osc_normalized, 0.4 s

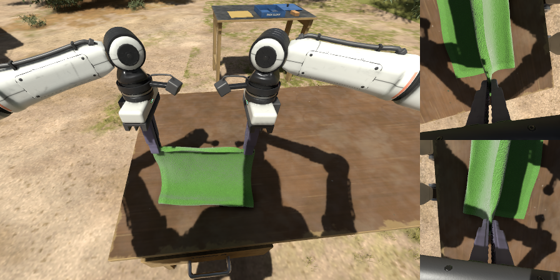R 460 -107 975, -7 0 -100, 100 -1 -7, 6. L 463 154 976, -7 0 -100, -100 1 7, 6. Base. Head 0 49. Camera 148 0 1366, 66 0 -75, 0 -100 0

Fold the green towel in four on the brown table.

[0.212, -0.007, -0.214, 0.000, 0.041, -0.011, 0.95, 0.218, -0.002, -0.216, 0.014, 0.044, 0.000, 0.89, 0.000, 0.000, 0.000, 0.000, 0.000]
